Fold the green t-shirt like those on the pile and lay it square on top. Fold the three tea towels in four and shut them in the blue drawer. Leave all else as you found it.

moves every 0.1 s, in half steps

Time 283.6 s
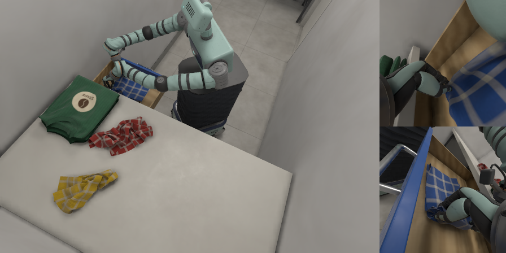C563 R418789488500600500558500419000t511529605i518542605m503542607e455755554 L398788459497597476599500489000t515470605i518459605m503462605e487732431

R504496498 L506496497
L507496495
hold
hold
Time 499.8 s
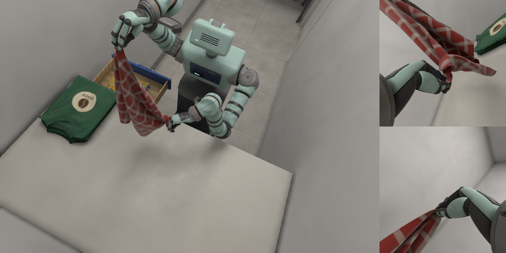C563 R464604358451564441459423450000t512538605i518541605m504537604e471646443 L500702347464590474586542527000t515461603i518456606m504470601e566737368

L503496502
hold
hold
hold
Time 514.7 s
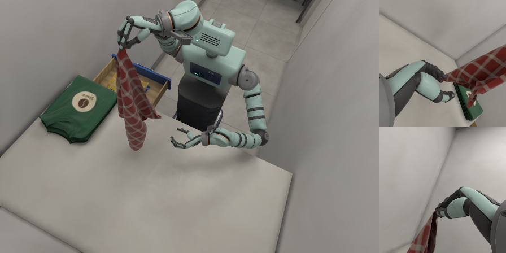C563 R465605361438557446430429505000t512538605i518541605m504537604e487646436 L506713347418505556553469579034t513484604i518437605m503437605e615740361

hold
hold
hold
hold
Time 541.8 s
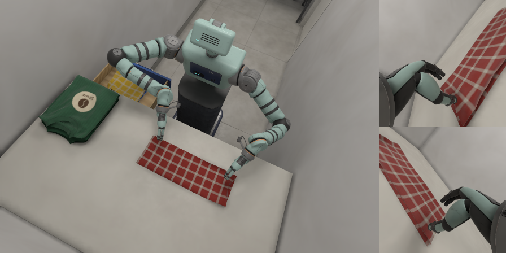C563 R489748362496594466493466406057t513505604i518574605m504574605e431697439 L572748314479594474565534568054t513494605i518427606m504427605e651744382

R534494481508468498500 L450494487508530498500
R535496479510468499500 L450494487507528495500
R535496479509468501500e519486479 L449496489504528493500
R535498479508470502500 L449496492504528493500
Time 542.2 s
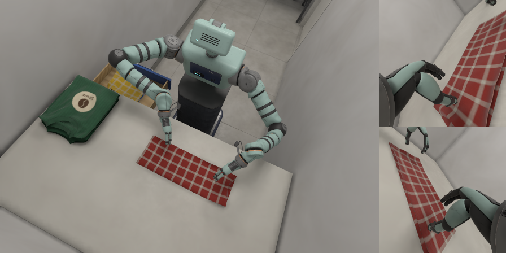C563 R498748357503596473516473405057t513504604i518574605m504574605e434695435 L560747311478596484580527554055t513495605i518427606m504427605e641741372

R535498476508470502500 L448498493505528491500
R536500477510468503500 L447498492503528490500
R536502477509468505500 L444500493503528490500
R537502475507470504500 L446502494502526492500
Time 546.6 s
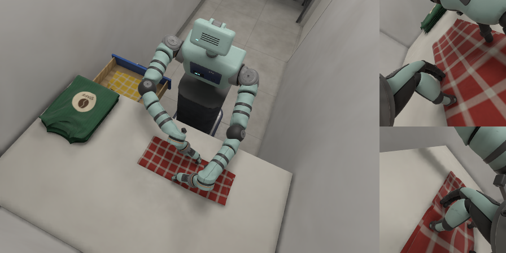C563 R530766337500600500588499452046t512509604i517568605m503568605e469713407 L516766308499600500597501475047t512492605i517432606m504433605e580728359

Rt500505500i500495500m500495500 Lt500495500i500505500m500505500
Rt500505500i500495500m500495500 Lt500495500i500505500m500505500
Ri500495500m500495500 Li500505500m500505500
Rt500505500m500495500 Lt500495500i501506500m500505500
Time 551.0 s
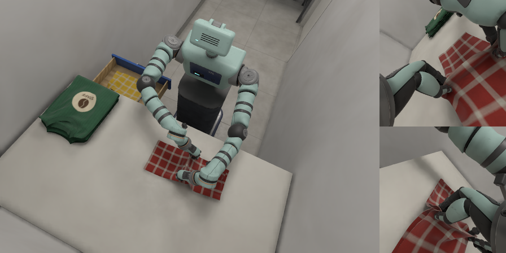C563 R529752337500600500588500452000t512528605i518541605m503541607e468706408 L516752308500600500597500475000t514472605i518459605m503461605e580722358

R501496505
R501494505 L500494504
R501480505 L501480505
R501464505 L500464507
R500450507 L502448508
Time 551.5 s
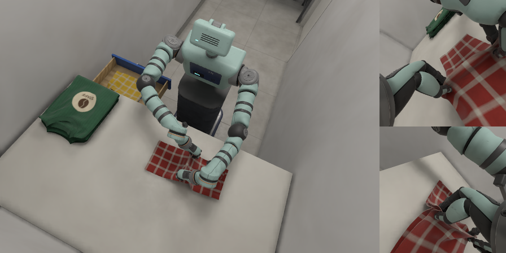C563 R530749337500600500588500452000t512528605i518541605m503541607e469704408 L516749308500600500597500475000t514472605i518459605m503461605e580720358

R501440510 L504436509
R503434511500502500500e509460501 L503432511498498499500
R503432511e511458502 L505432512
R505434512e510466503 L505434512
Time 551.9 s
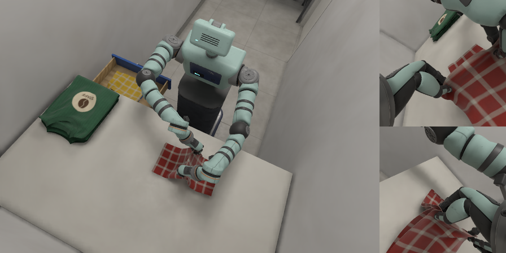C563 R530735338500600500587500451000t512528605i518541605m503541607e469695409 L517735309500600499597500476000t514472605i518459605m503461605e580713357

R504434514500502500500e507472504 L504434514500498500500
R504434514 L505434515
R503434515 L505432515497496501500
R503434518 L506434517497496501500
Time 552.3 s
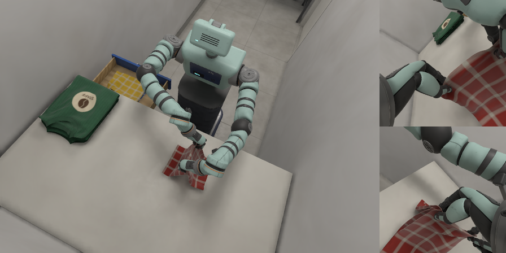C563 R531722340500600500587500451000t512528605i518541605m503541607e470688411 L518722311500600499598500478000t514472605i518459605m503461605e581707357

R502436520 L507434520497496501500
R503438523 L508436523497494501500
R502440529500498500500 L510438527497492501500
R499448541500494500500 L512446535495484501500
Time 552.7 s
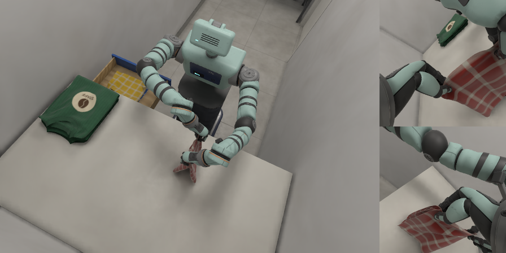C563 R531709345500600500587500451000t512528605i518541605m503541607e470681413 L520709315500600497598500482000t514472605i518459605m503461605e584701357

R497456549500488500500e481490512 L513454545493476500500
R491464555502486501500e474498513 L516462548493474500500
R489470558502488501500 L515468550495476501500
R488474560501488498500 L515474555496474500500
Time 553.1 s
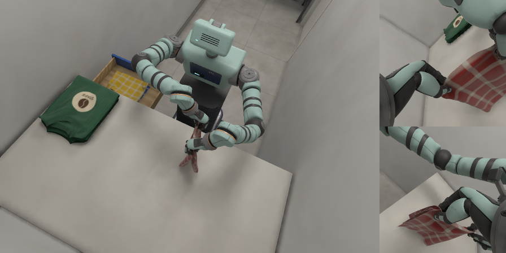C563 R530701356499600499591500459000t512528605i517541605m503541607e464679417 L523701325500600491600500501000t514472605i518459605m503461605e594702355

R486478561501486498500 L516480556494472499500
R481484561502484501500 L514482556494470499500
R482486559502482501500 L514484556492468498500
R482488559503482499500 L513488558492468498500
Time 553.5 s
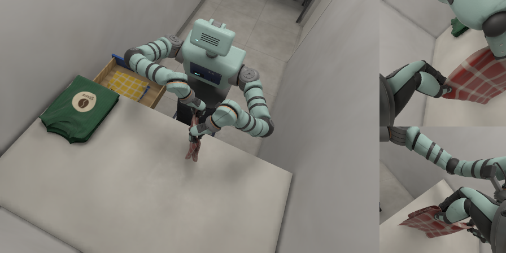C563 R527697368500600499595500470000t512528605i517541605m503541607e456678422 L526697337504599486597500523000t514472605i518459605m503461605e603699356

R479490560502482501500 L512490560492468498500
R480492558500482500500 L513490561492468498500
R480494558500482500500 L513492561493468496500
R480494558502482501500 L512494563495468497500
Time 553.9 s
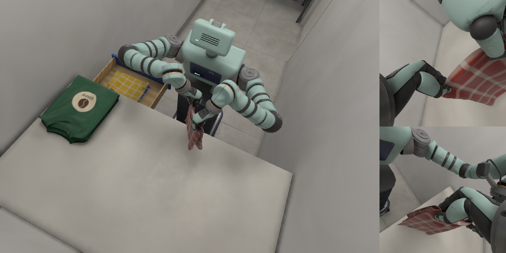C563 R523696380500600499599500484000t512528605i517541605m503541607e449679427 L529696350510598481589500546000t514472605i518459605m503461605e608690358

R482496554503484499500 L512494560495468497500
R487498543503488499500 L511494545497476498500
R493496528502492501500 L508496530499484497500
R496498514 L505498515
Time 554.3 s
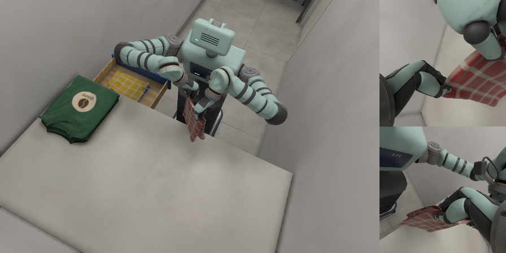C563 R520696389500600499600500493000t512529605i517541605m503542607e445680430 L531696360514597481579500561000t514472605i518459605m503461605e609680362

L503498502498498499500
R501498503 L503496499
Re500494504
hold
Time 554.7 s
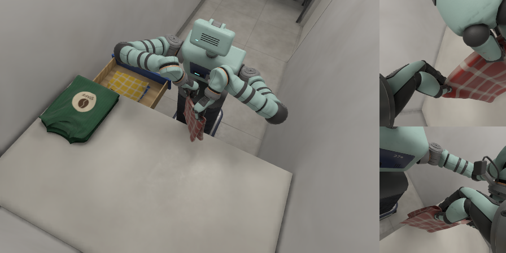C563 R520696390500600500600500494000t512529605i517541605m503542607e444679431 L531696360515597481579500562000t514472605i518459605m503461605e609679362

hold
hold
hold
hold
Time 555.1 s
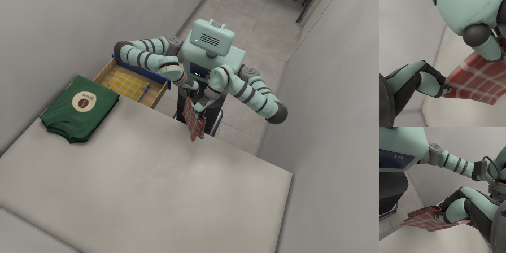C563 R520696390500600500600500494000t512529605i517541605m503542607e444679431 L531696361515597481579500562000t514472605i518459605m503461605e609679362

hold
hold
hold
hold
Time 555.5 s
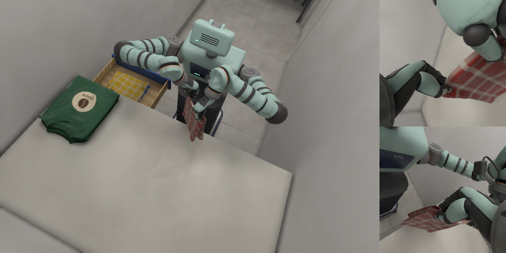C563 R520696390500600500600500494000t512529605i517541605m503542607e444679431 L531696361515597481579500562000t514472605i518459605m503461605e609679362

hold
hold
hold
hold
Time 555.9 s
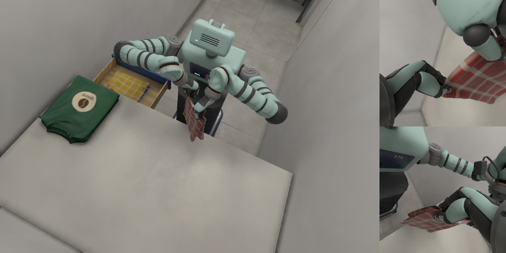C563 R520696390500600500600500494000t512529605i517541605m503542607e444679431 L531696360515597481579500562000t514472605i518459605m503461605e609679362

hold
hold
B499501493
B496502479
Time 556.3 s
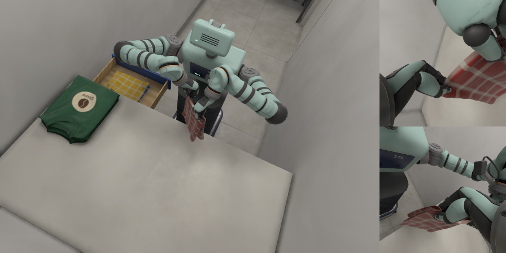C563 R519696390500600500600500493000t512529605i517541605m503542607e444679432 L530696361515597481579500561000t514472605i518459605m503461605e608679362

B493502462
B492503448
B490505439
B489505436
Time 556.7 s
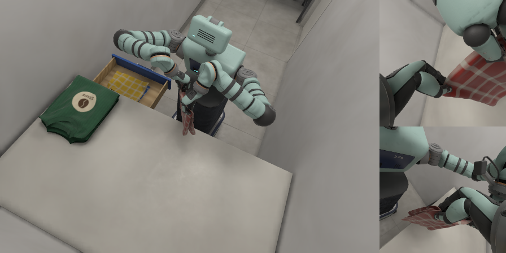C563 R509696400500600500598500478000t512528605i517541605m503542607e441678452 L515696369512597479587500549000t514472605i518459605m503461605e593679358

B490504438
B491504445
B493503457
Ri497475485 B495502473
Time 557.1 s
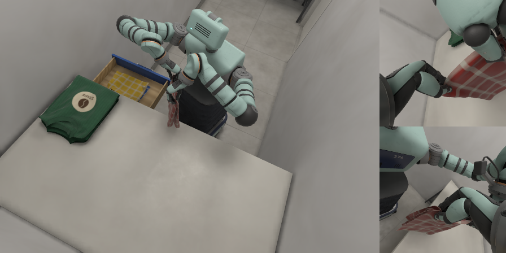C563 R500696412500600500593500463000t512528605i517541605m503542607e441679475 L501696381508597477594500534000t514472605i518459605m503461605e575679357

B498501488
B499499489
Rt506540477 B498496477
B496493461
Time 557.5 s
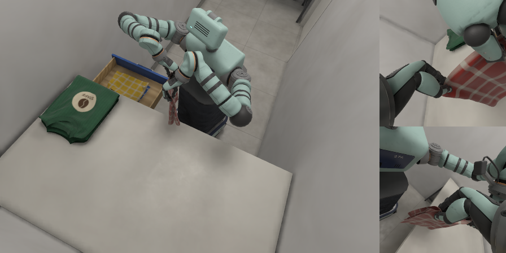C563 R497696415500600500591500458000t512528605i518540605m503542607e441679483 L496696384507597477596500528000t514472605i518459605m503461605e569679358

B494491448
Lm502512493 B493489439
B492488433
B492488431
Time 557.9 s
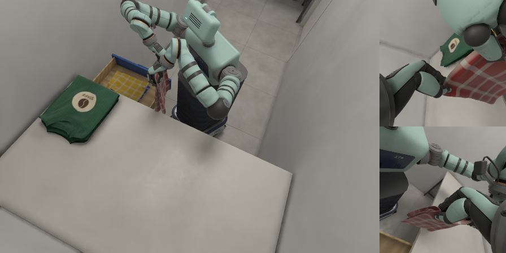C563 R484696436500600500581500442000t511528605i518540605m503542607e442678511 L477696405503597476599500511000t514472605i518459605m503461605e545679365

Rt507540477 B492489434
B493490440
B495492450
B496494463
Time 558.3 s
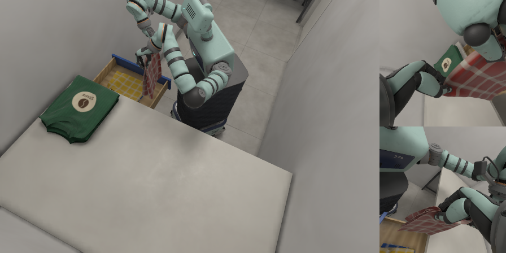C563 R475696458500600500569500428000t511528605i518540605m503542607e448679539 L463696428498597476600500492000t514472605i518459605m503461605e522679376

B497496478
hold
hold
hold
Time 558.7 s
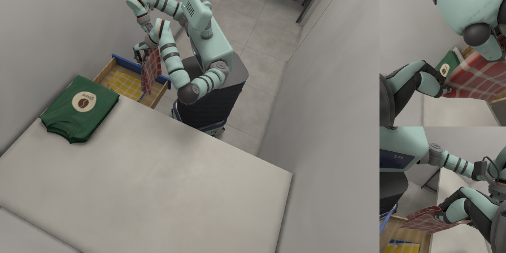C563 R474696462500600500566500425000t511528605i518540605m503542607e450679544 L461696433497597476599500488000t514472605i518459605m503461605e517679379

hold
hold
hold
R503498502500500500500 L503496502500500500500
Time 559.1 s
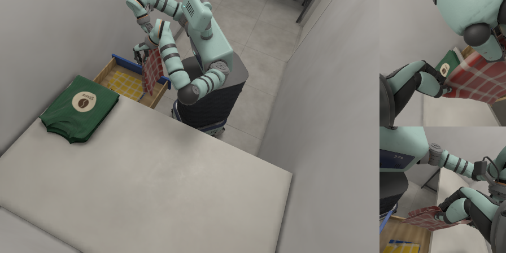C563 R474696462500600500567500425000t511528605i518540605m503542607e450679544 L461696433497597476599500488000t514472605i518459605m503461605e517679379

R502498501
L501498498
hold
Lm502512492
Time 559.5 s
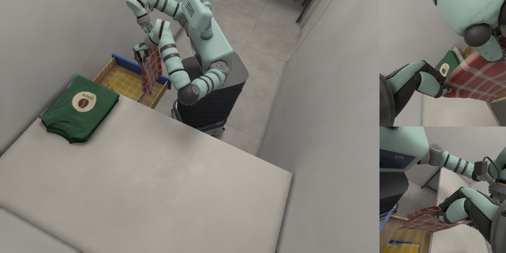C563 R474696462500600500567500426000t511528605i518540605m503542607e450679544 L461696433497597476599500488000t514472605i518459605m503461605e517679379

hold
hold
hold
hold
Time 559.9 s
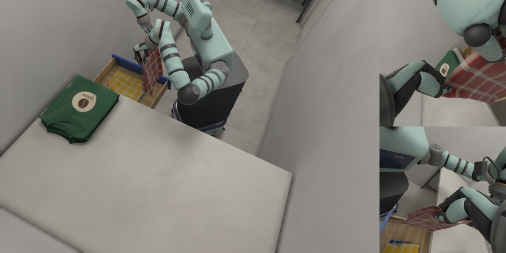C563 R474696462500600500567500426000t511528605i518540605m503542607e450679544 L461696433497597476599500488000t514472605i518459605m503462605e517679379

hold
hold
hold
hold
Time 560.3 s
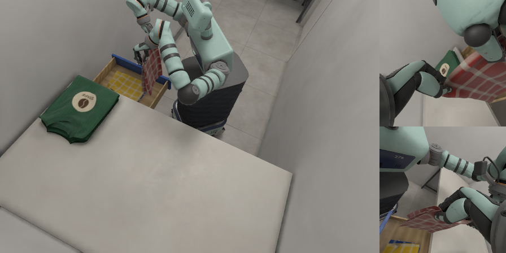C563 R474696462500600500567500426000t511528605i518540605m503542607e450679544 L461696433497597476599500488000t514472605i518459605m503461605e517679379

hold
hold
hold
hold
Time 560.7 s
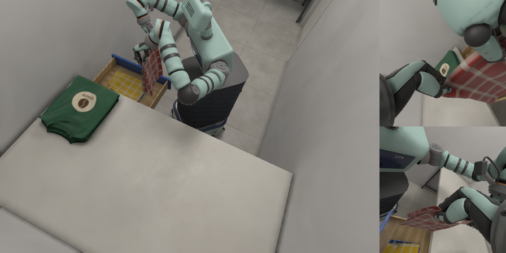C563 R474696462500600500567500426000t511528605i518540605m503542607e450679544 L461696433497597476599500488000t514472605i518459605m503461605e517679379

hold
R494508503 L493508500
R485520505 L485520503
R478532506 L477532503
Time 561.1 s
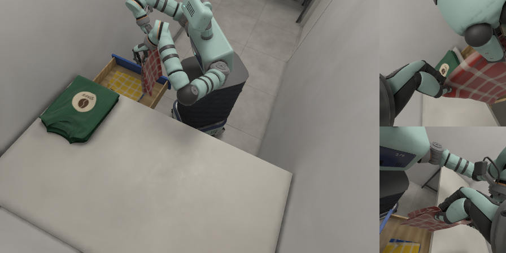C563 R472698462500600500567500426000t511528605i518540605m503542607e449680545 L459698434497597476599500488000t514472605i518459605m503461605e516681379

R474540508 L472540505
R474544508500502500500 L472544505
R476544509 L476544505
R481546510 L481546505
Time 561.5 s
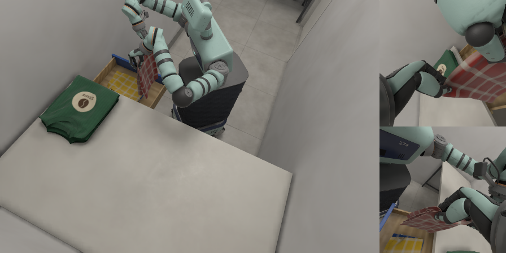C563 R467708464500600500567500425000t511528605i518540605m503542607e446687548 L453708435498597476599500488000t514472605i518459605m503461605e512687380

R483550509 L484548504
R483550509 L484550504e481546501
R486550508 L485550505e481550501
R489552507 L486550504
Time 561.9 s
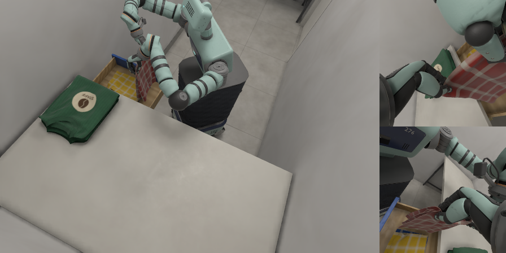C563 R463719465500600500567500425000t511528605i518540605m503542607e445694551 L450720437498597476599500488000t514472605i518459605m503461605e508695381

R492550507 L490548501
R494538506 L495538501
R498524503 L498524499
R501512503 L501510498
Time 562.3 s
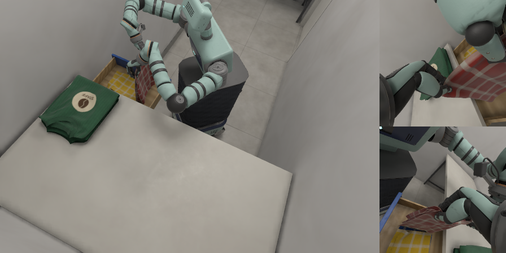C563 R461728466500600500567500425000t511528605i518540605m503542607e444700552 L448728437497597476599500488000t514472605i518459605m503461605e506701381

L501502498
hold
hold
hold
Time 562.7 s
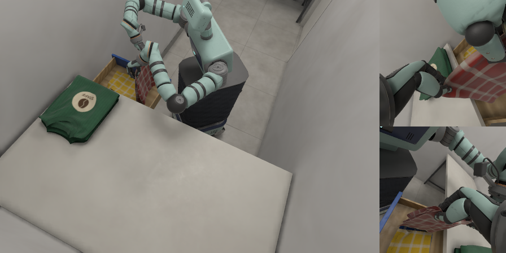C563 R461729466500600500567500425000t511528605i518540605m503542607e444700553 L448729437497597476599500488000t514472605i518459605m503461605e506702381

hold
R502498501
hold
hold
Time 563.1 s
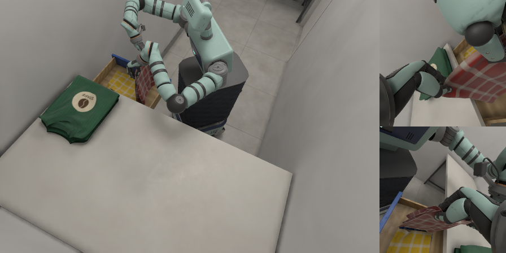C563 R461729466500600500567500425000t511528605i518540605m503542607e444700553 L448729437497597476599500488000t514472605i518459605m503461605e506702381

R502498501
hold
hold
hold
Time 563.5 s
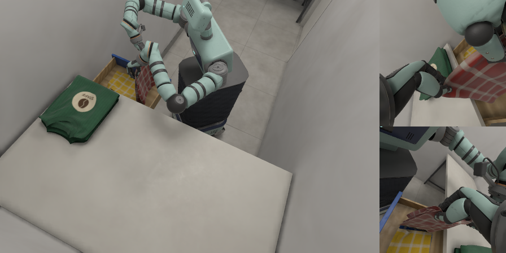C563 R461729466500600500567500425000t511528605i518540605m503542607e444700553 L448729437497597476599500488000t514472605i518459605m503461605e506702381

hold
hold
hold
hold
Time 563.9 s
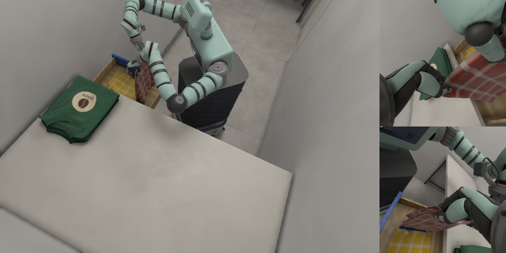C563 R461729466500600500567500425000t511528605i518540605m503542607e444700553 L448729437497597476599500488000t514472605i518459605m503461605e506702381

hold
hold
hold
hold
